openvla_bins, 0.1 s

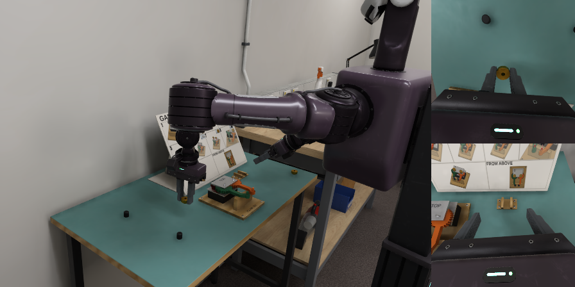R 179 50 1313, -70 43 58, 51 -27 82, 90. L -93 168 1056, -7 94 34, -87 -22 44, 25. Base. Camera 604, 6 -94 -35

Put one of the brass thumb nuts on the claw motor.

128 128 128 128 128 128 209 143 119 140 130 97 116 30 128 128 128
